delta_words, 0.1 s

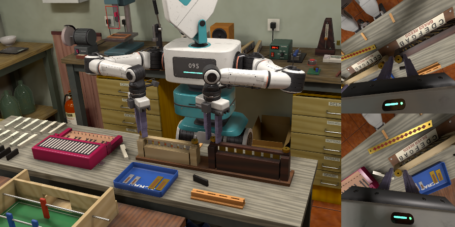R -177 787 1575, 0 100 0, 43 0 -90, 38. L 107 768 1445, 0 100 0, 71 0 -71, 37. Base. Camera 906, -3 41 91, 100 8 0

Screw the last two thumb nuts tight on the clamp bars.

R ccw 27 L up 1 near 1 ccw 27 B500500500
